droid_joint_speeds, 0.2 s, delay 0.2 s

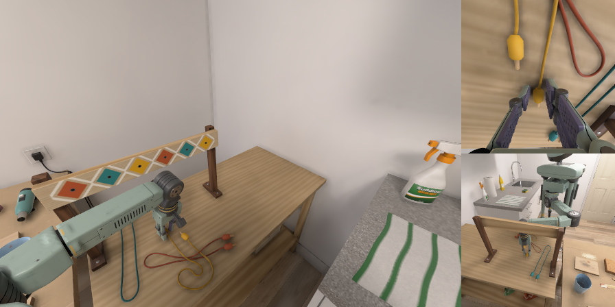R joints -53 93 94 114 102 91 90, 711 19 773, 14 19 -97, -49 87 10, 28. Torso joints 607. Base. Camera 238 -37 1361, 78 -35 -51, -41 -91 0

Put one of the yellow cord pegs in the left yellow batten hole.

[0.00, 0.00, 0.00, 0.00, 0.00, 0.00, 0.00, 1.00, 0.000, 0.000, 0.000, 0.00]
